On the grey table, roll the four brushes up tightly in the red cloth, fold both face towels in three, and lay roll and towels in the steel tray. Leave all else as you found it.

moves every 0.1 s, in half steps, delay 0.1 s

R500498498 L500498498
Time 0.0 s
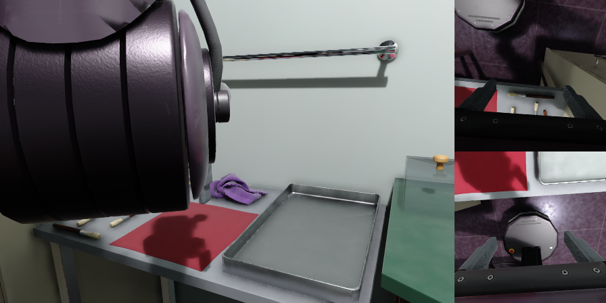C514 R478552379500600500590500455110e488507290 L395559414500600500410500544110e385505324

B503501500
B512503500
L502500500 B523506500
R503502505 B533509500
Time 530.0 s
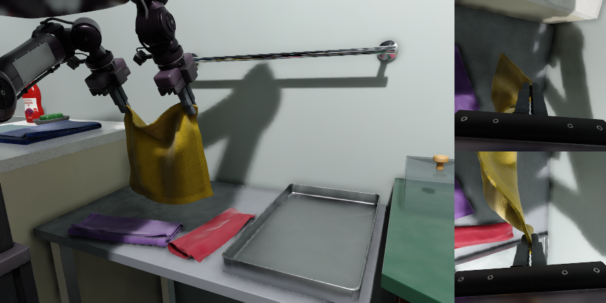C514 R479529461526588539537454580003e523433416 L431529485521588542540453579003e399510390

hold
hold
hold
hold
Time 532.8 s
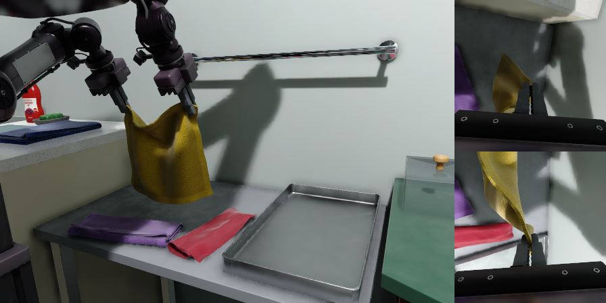C514 R479529461526588539537454580003e523433416 L431529485521588542540453579003e399510390

hold
hold
hold
hold
Le487500499
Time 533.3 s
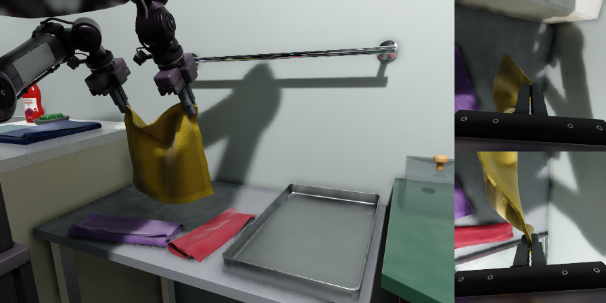C514 R479529461526588539537454580003e523433416 L431529485521588542540453579003e399510390

Le479498490
Le478498484
Le478500484
Le477500487
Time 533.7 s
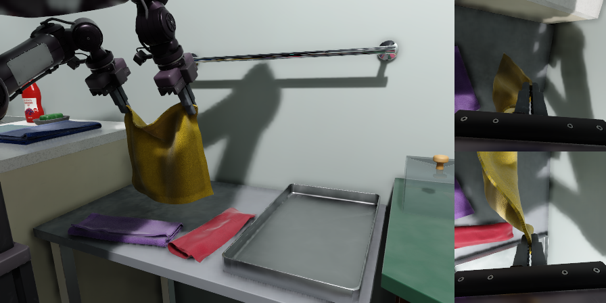C514 R479529461526588539537454580003e523433416 L431529485521588542540453579003e396510387

Le477498489
Le479498490
hold
Le483500496
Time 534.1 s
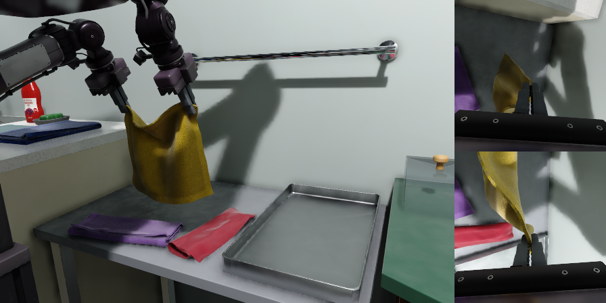C514 R479529461526588539537454580003e523433416 L431529485521588542540453579003e392509383

hold
Le483498498
hold
R498500492500500502500 L493498495498500500500e493500497
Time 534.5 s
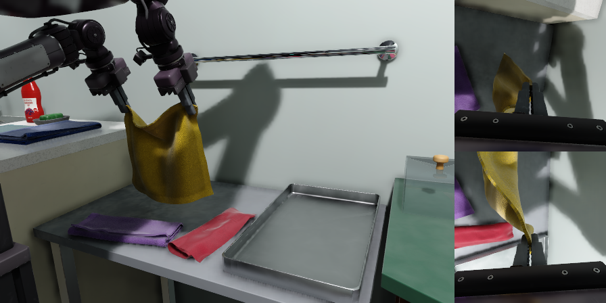C514 R479529461526588539537454580003e523433416 L431529485521588542540453579003e389509382

R492500483499500504500e503492497 L482500492497500503500e509500494
R489500478497498507500e503486497 L477502487495500503500e515500493
R487502478496498509500e505484497 L475500487495500503500
R490504482496500509500e507492496 L481502486493500504500
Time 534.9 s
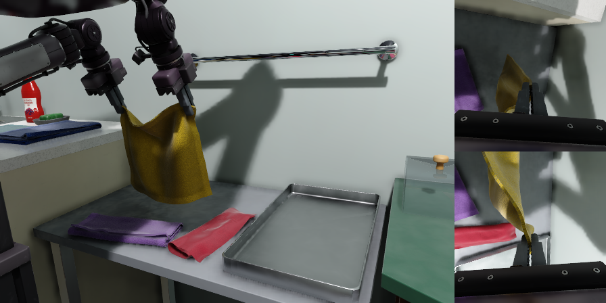C514 R478529458523590538538456581003e523431416 L427530484520590540540456580003e390508380

R492504481498500509500 L485504487493500504500
R492506483497500507500 L489504488493500504500
R493506487495500505500 L493504487493500504500
R495506487493500506500 L495506487493500504500
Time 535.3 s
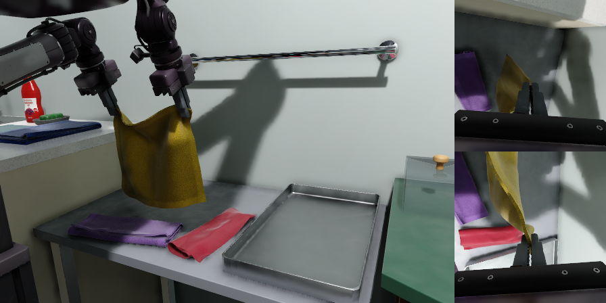C514 R476531455518592536540460582003e525430415 L424530481518592535541461582003e392508379

R495506487493500504500 L495508489495500503500
R495508489493500504500 L495508489493500504500
R496510491493500504500 L495508489493500504500
L499506494495500503500
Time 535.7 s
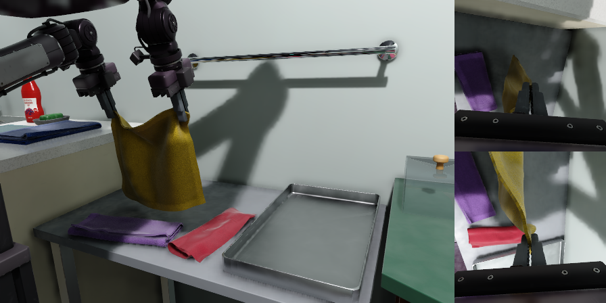C514 R475532453515594531541465584003e526432414 L423532479516594531542466584003e391508379

R499502496
hold
L499498496
hold
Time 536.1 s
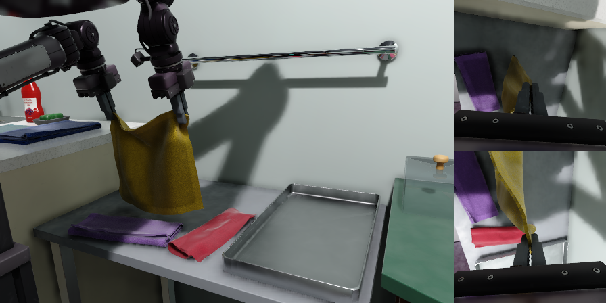C514 R474534452514595529542468585003e527433414 L423533479514595527542469585003e391509380

hold
hold
R502500500 L502502500
hold
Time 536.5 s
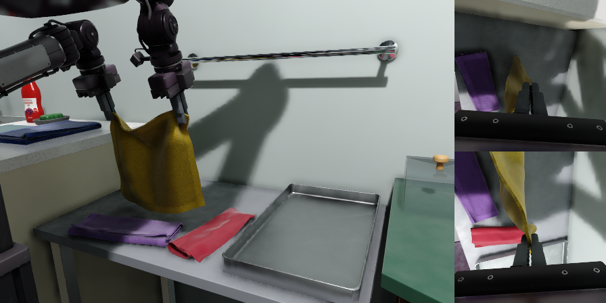C514 R474534452514595529542468585003e526433414 L422533478514595527542469585003e391509380

hold
hold
hold
hold
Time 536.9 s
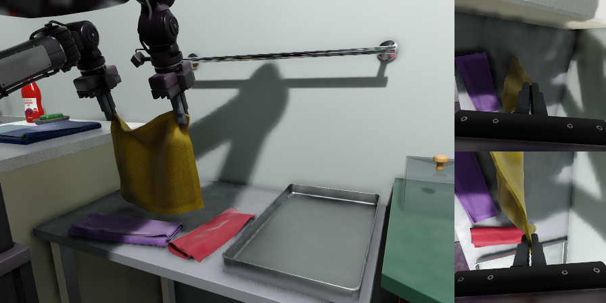C514 R475534453514595529542468585003e527433414 L423534479514595527542469585003e391509380

hold
hold
hold
hold
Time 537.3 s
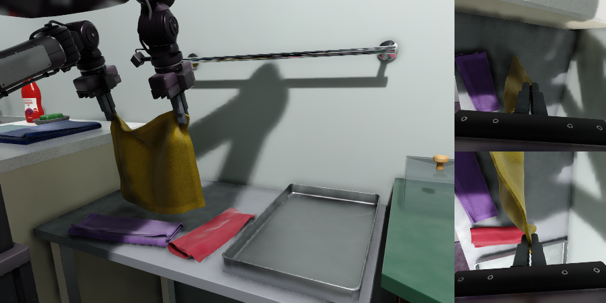C514 R475534453514595529542468585003e527433414 L423534479514595527542469585003e391509380

hold
hold
hold
hold
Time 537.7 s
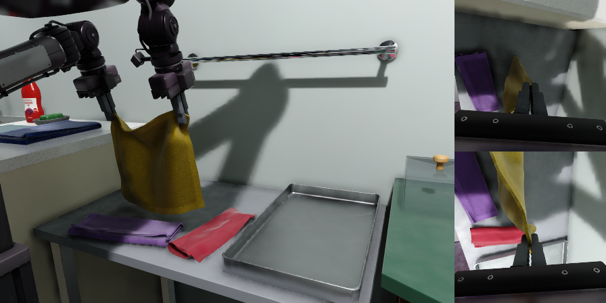C514 R475534453514595529542468585003e527433414 L423534479514595527542469585003e391509380

hold
hold
hold
hold
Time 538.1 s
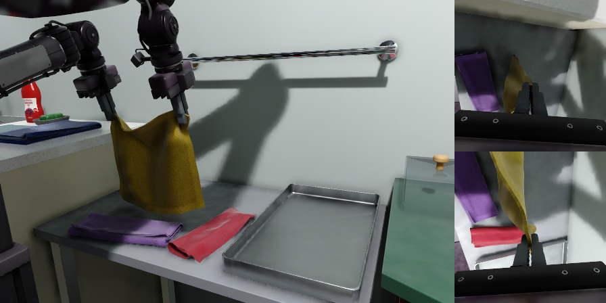C514 R475534453514595529542468585003e527433414 L423534479514595527542469585003e391509380

hold
hold
hold
hold
hold
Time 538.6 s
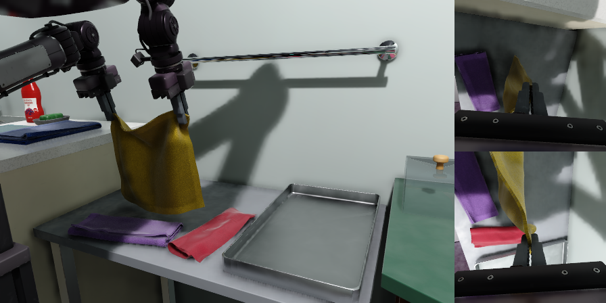C514 R475534453514595529542468585003e527433414 L423534479514595527542469585003e391509380

hold
hold
hold
R504508501498500502500 L501508504
R510518506497502503500 L502518510
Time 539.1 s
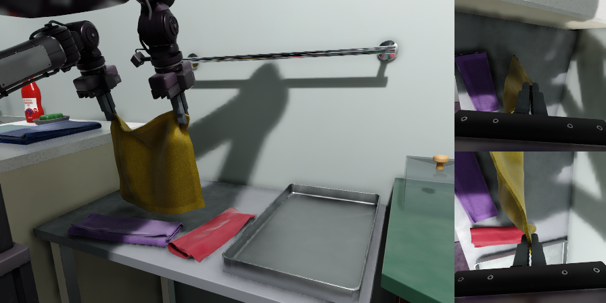C514 R475534453514595529542468585003e527433414 L423534479514595527542469585003e391509380

R513522512496502501500 L505522515498500502500
R514522515496500501500 L508520517
R513522520497500503500 L509518521498500502500
R513520524497500503500 L511520524497500503500
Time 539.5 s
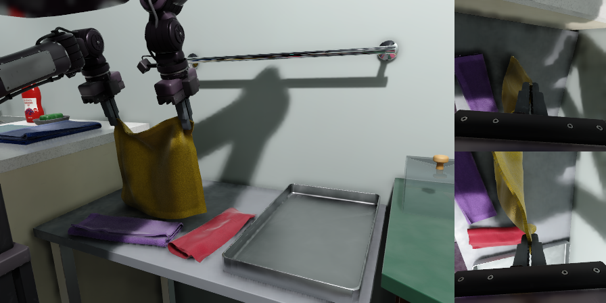C514 R477538455513596526543470585003e527435414 L423538482513595527543470585003e391509384

R514518528497500503500 L516520527496500501500
R517520531497500503500 L517520531496500501500
R517520531497500503500 L517518531497500503500
R517520529497500503500e491510504 L517518531497500503500
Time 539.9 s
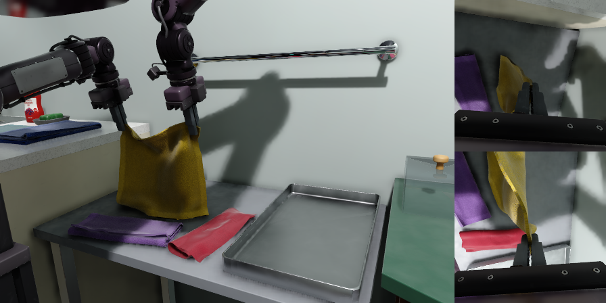C514 R480543462511597523543474586003e527438414 L427543489512596524543473586003e392510392

R514520528497500503500e485506507 L514520528497500503500
R514522526496500501500e483510508 L514522526496500501500
R516522525496500501500e487518505 L514522526496500501500
R514522526497500503500 L516520525497500503500
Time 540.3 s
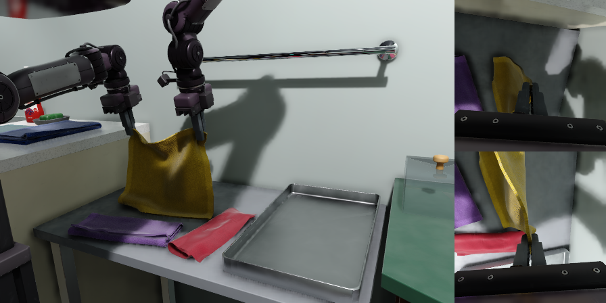C514 R484548469510597520544478587003e525440415 L430548496510597521543477587003e394511400

R513522524497500503500 L513522524497500503500
R513522524497500503500 L513522524496500501500
R513522522497500503500 L513522522496500501500
R513520520497500503500 L511520520497500503500
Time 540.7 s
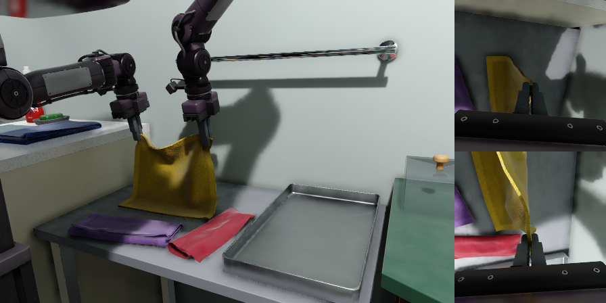C514 R486554475508598517544481588003e522444416 L433554502509598517544480588003e396510408

R506512511 L507512513
R502502502
hold
hold
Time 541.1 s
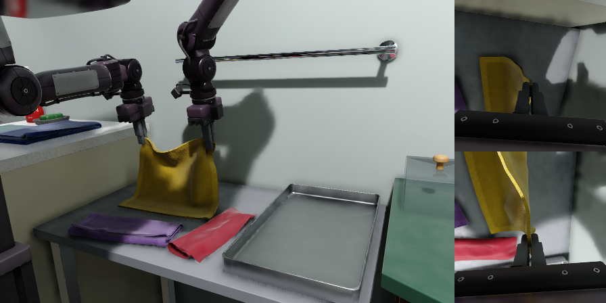C514 R488557478507599515544483588003e519447417 L435557505508598516544482588003e397509412

hold
R502500498
hold
hold
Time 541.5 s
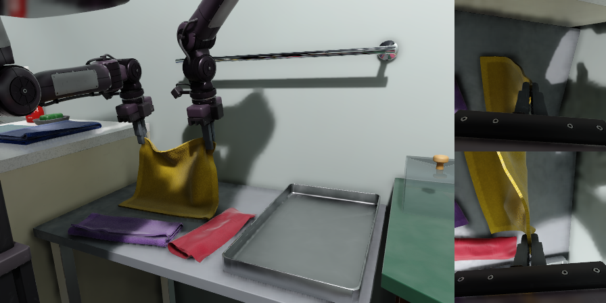C514 R488557478507599515544483588003e520447417 L435557505508598516544482588003e397509412

hold
hold
hold
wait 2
R509508504503500497500 L503508505503500497500
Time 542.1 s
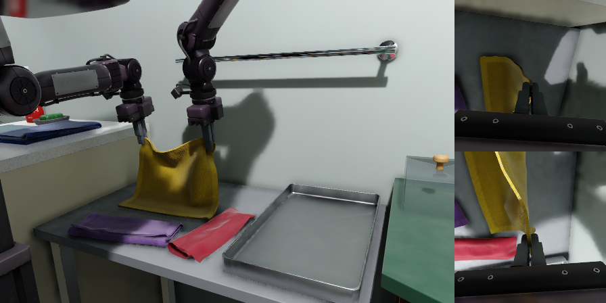C514 R488557478507599515544483588003e520447417 L435557505508598516544482588003e397509412

R517520513507500494500 L505520513507500496500
R518524515509500494500 L505524515509500496500
R518522515511500495500 L505522515511500495500
R515524511511500495500 L505524511509500496500
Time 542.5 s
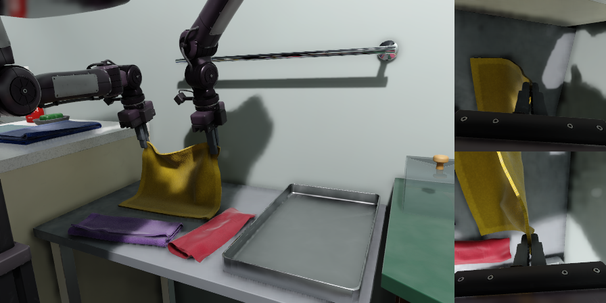C514 R491561481511597520543477587003e518449417 L436561508510597521543477587003e397509412

R515524511511500495500e497530495 L504524509509500496500
R512522510513500493500e498530492 L504524509513500493500
R512524508515500493500 L504522509515500493500
R510524508517500492500 L504522507515500493500
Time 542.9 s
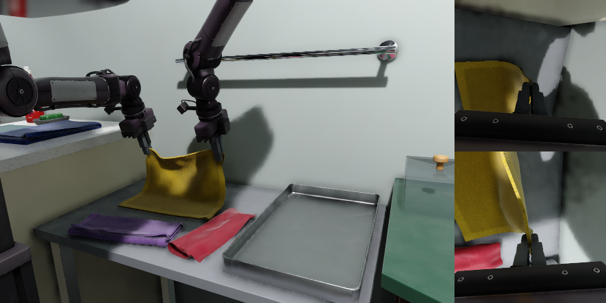C514 R494567484515595529542468585003e518455415 L437567511514595529542468585003e396509410

R508522508517500492500 L502524508517500492500
R508524507515500493500 L502524508517500492500e503502487
R505522505515500493500 L501520506515500493500e506502489
R502512500 L502512502509500496500
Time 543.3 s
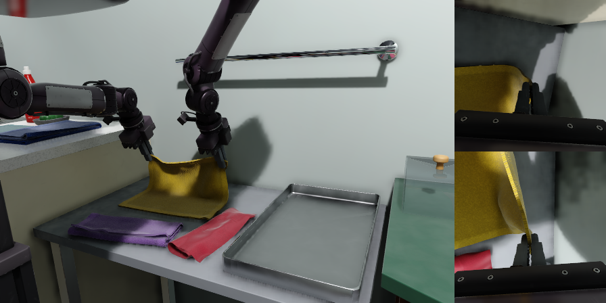C514 R496573486520590539540456580003e517459414 L437572513520590539540456580003e395510407

R502502498
hold
hold
R502498498502500500500
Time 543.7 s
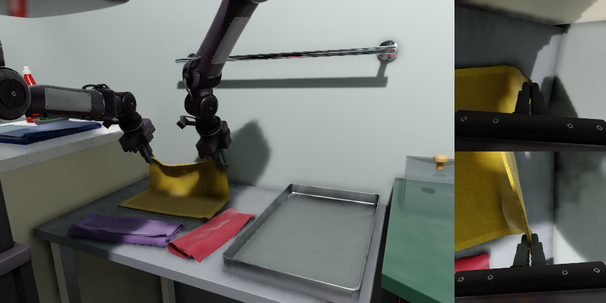C514 R496574486521589541539454579003e517460414 L437574513521588542540453579003e395510406

hold
hold
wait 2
R501512496509498496500e504526489 L497512497511500494500
R501526496521498491500e507544478 L497528495520500489500
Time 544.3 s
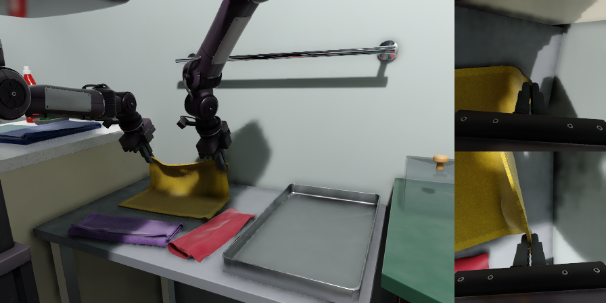C514 R496574486521588542539453579003e517460414 L437574513521589542540453579003e395510406

R500532492524500489500e499548478 L495532489524500487500
R500526492524500489500e496542480 L494526489524500487500
R498524490521500491500e494538481 L493524487518500490500
R495522489515500495500e494534481 L493524487513500493500
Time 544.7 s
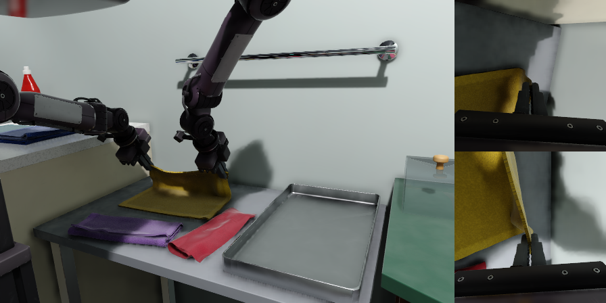C514 R496580486527579555535439571003e518469410 L436580512528579555535438570003e393511399

R495520487511500495500e489530486 L493522485511500495500
R495520485511500494500e489528486 L492520483511500495500
R493520485511500494500e487528487 L492516483511500494500
R493518485511500495500e487526487 L492516483511500494500
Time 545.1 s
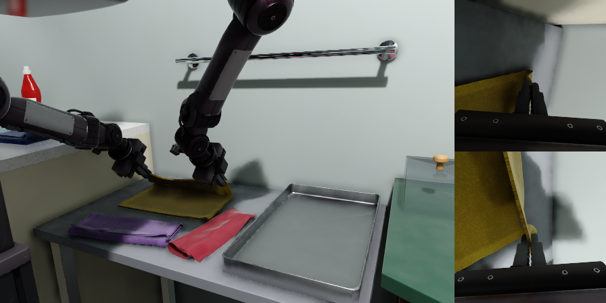C514 R495585483531572562532431564003e516476406 L434585510531572562532431564003e391510396

R493514485e488520490 L494516483507500496500
R495514485504500499500e490518490 L495516485504500499500
R497514488e492518490 L495514487
R495516489502500500500e492518490 L495514487502500500500
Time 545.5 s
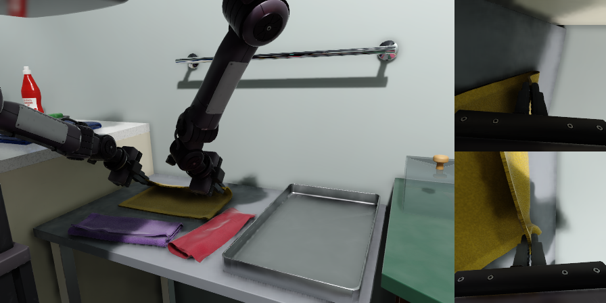C514 R494589481533568566530426561003e514481404 L433589506533568566530426561003e390510393

R495512489e490514492 L495512487
R495510487502500500500 L495510487502500500500
R498504492 L496504493
L499502496
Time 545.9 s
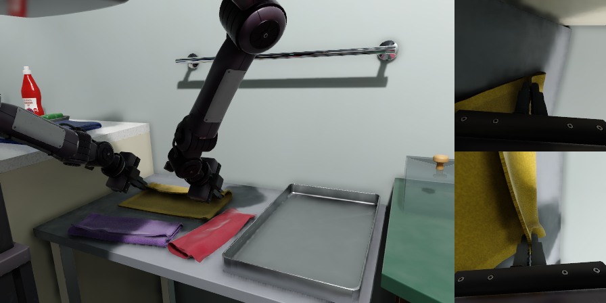C514 R493592479533567566530426560003e512483402 L432592504534567566530426560003e389510392

hold
hold
hold
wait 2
L500496498
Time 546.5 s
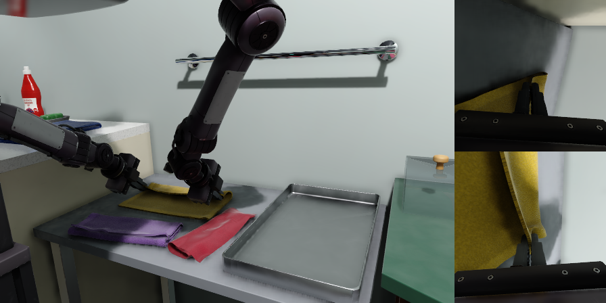C514 R493592478533567567530426560003e512484402 L432593504534567566530426560003e389510392

hold
hold
hold
R498500490 L496500493
R496502482502500498500 L493502487
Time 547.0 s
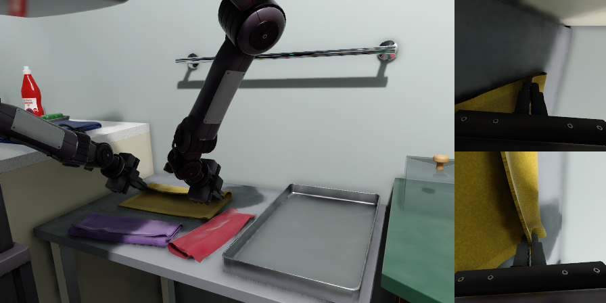C514 R493592478533567567530426560003e512484402 L431592504534567566530426560003e389510392

R496502482 L493502485
R495500489500500500510 L494500489500498500510
R498498492500500500509 L497498495500498500509
R499496496500500500511 L502496498500500500511
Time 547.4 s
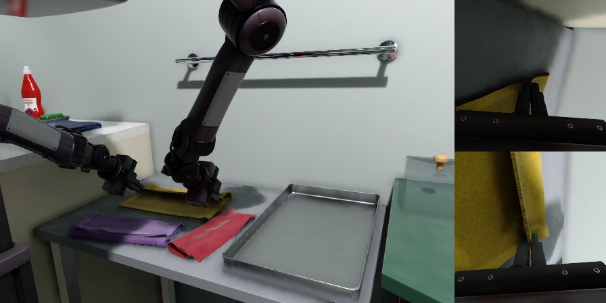C514 R491593475533567567530425560003e513484401 L430593501533567566529426560003e388510390

L502496498
L500496498
R499498496
hold
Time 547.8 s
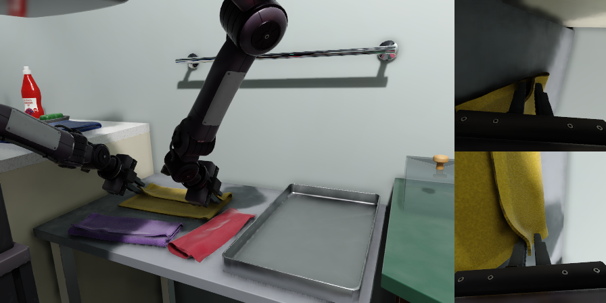C514 R491593475533567567530425560014e513484401 L430593501533567566529426560014e388510390

hold
R502496498 L501496496
hold
R499496496 L499496496500500500503
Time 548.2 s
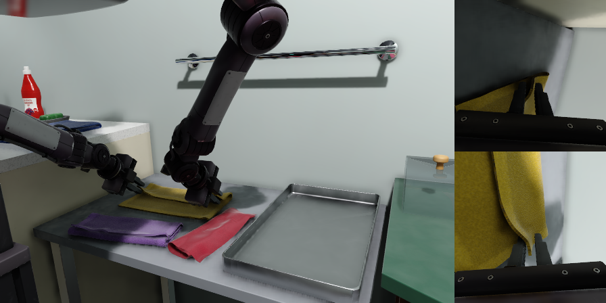C514 R492592475533567567529425560014e513484401 L430592501533567566529426560014e388510390

R496496493498500500503 L496496493498500502500
R495494489497500503500 L495494489497500503500
R495494485495500503500 L495494485497500503500
R494492481495500503500 L494492483495500503503
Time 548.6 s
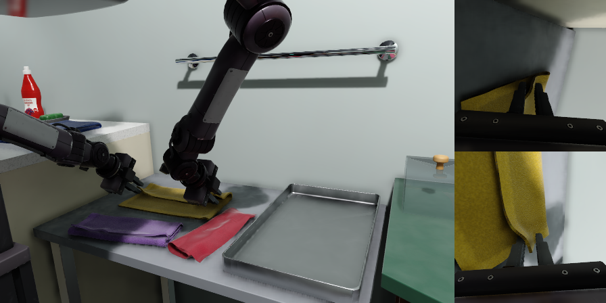C514 R491592473532568565530427561017e515483401 L429592500532569565530427561015e388510388

R494490483495500503500 L495490485495500503500
R495490487495500503513 L495490489495500503513
R496488493491500504500 L499486494491500504500
R498482498485500507500 L503480497485500507500
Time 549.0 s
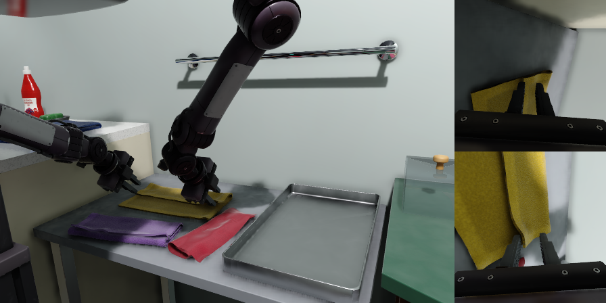C514 R489590471531572563532430564030e518482401 L428590497531572563532430564017e387509386

R498476500483500508500 L506474499483500508500
R498474502483500508500 L508474498483500508500
R497478503483500508500 L508478498483500508500
R496484501485500507500 L508484498485500507500
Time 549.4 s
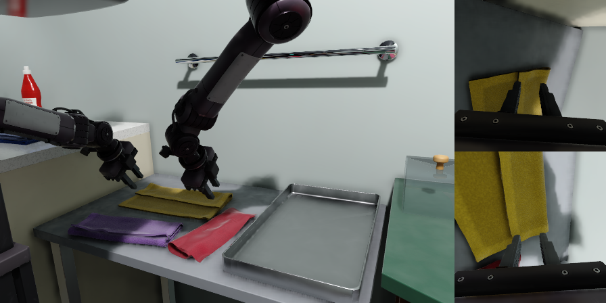C514 R489585471526581552536441573030e523479400 L429585497526581552536442573030e387510387

R498490498491500506500e507512486 L506490499
Re509530467 L502496500498500502500
Re505542456 L500498498
Re500542455 L500498498500500500500
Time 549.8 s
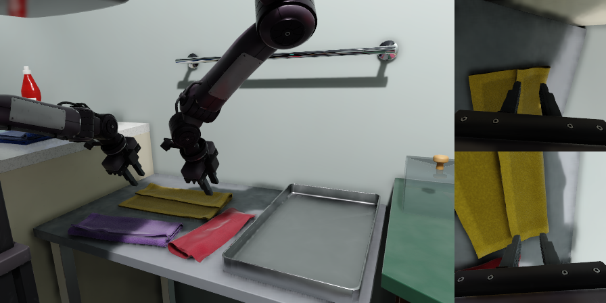C514 R488584471523585547538447576030e525482396 L430584497523585548538447576030e388510389

Re495540458 L500498498
R500498500e491538459
Re487536460
R500500500500500500512e484534463 L502498498500500500512
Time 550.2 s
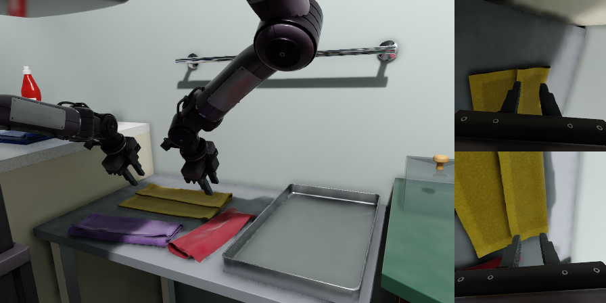C514 R488584472523585547538447576030e525491386 L430584497524585548537447576030e388510389

R500500502494500501500e479526478 L506498499493500504500
R500498508485500507500e473514498 L511498504483500508500
R502498520480500511500 L517498513478500511500
R504500526478500511500 L524500515476500511500
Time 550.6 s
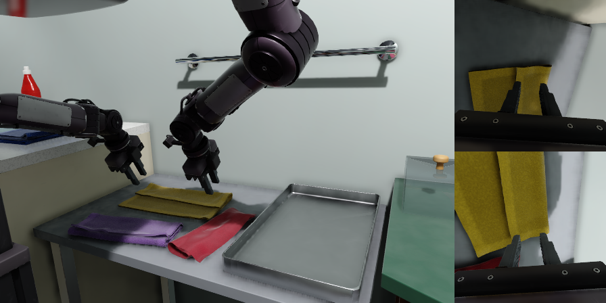C514 R489583473520589541540454580038e521496381 L432583498520589541539455580031e390510392

R507498531478500511500 L529500518478500511500
R508496535478500511500 L529498520478500513500
R509496539478500511500 L531496522478500513500
R509496541478500511500 L532496526480500511500
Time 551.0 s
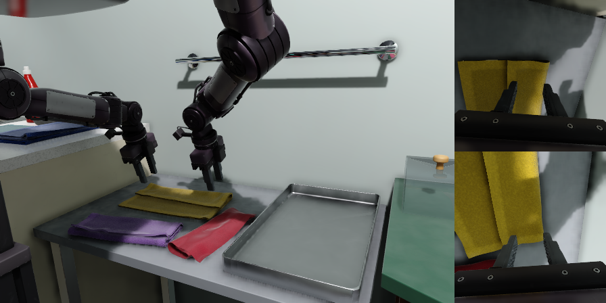C514 R490584481513596525543472586042e512494390 L438584503512596524543473586042e395510406

R504496526485500507500 L524498517485500507500
R499498506495500503500 L511498506
hold
hold
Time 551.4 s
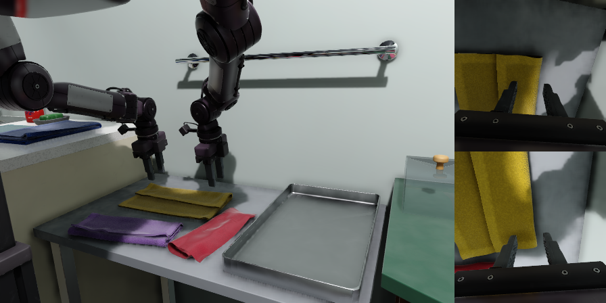C514 R491584486508598516544483588042e502486402 L442584506507598516544483588042e400507417

hold
hold
hold
L500500500
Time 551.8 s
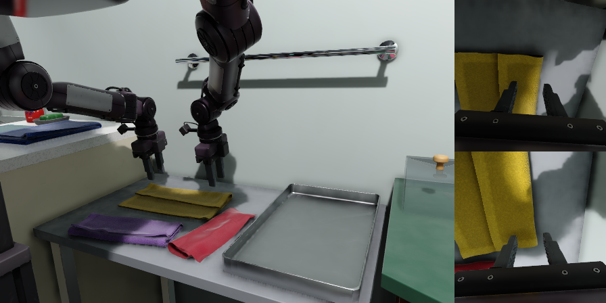C514 R491584486508598516544482588042e502486402 L442584506508598516544482588042e400507417

hold
hold
hold
R501496496e496502501
Re500508500 L500496498e507504503
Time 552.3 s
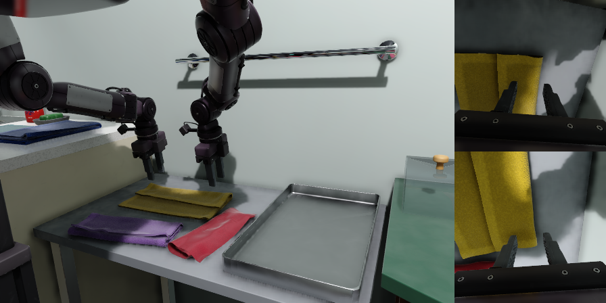C514 R491584486508598516544482588042e502486402 L442584506508598516544482588042e400507417

Re504512499 L500496498e506512501
Re506518499 Le504518501
Re508522498 Le500522502
Re510526498 Le500526502
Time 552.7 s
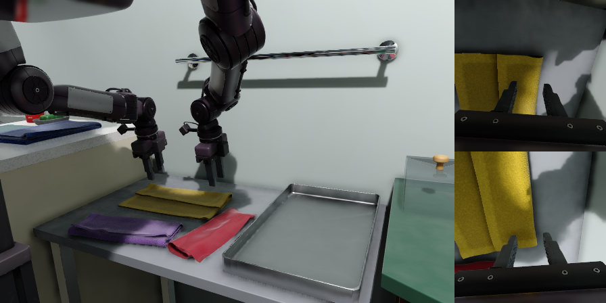C514 R491584486508598516544482588042e504490401 L442584506508598516544482588042e401510417

Re510532498 Le500530502
R499496496e510536498 Le500534502
Re508538498 Le500538502
Re506538501 Le500540502
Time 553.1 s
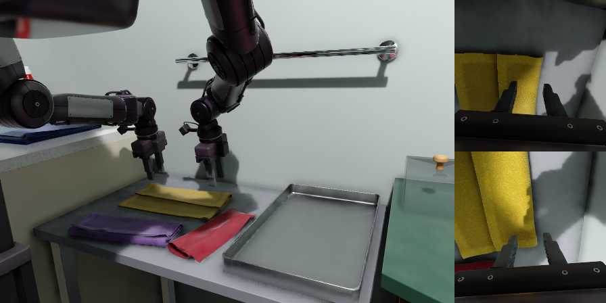C514 R491584486508598516544482588042e507497399 L442584506508598516544482588042e400517415

Re504540501 Le501540504
Re502540502 Le499540506
Re498538502 Le501540506
Re497538505 Le503538505
